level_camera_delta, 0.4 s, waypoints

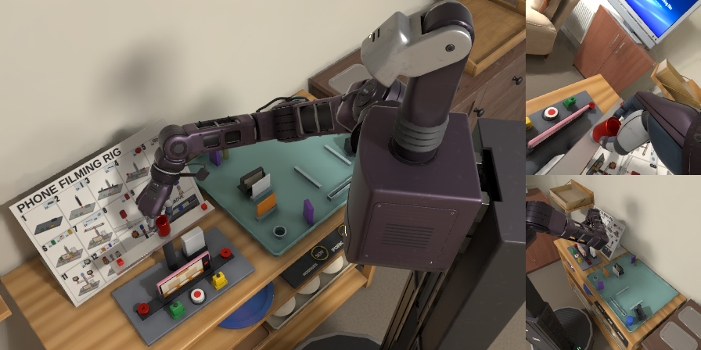R -239 975 695, 1 100 2, -58 2 -81, 15, tips 12 20 104, 12 57 105, 5 38 53, -8 35 47, -18 35 43. Base. Camera 1184, -1 76 65, 100 1 0

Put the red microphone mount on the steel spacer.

R500505500500500500485t502518495i503483495m500500500r500500500l500500500 B500500500
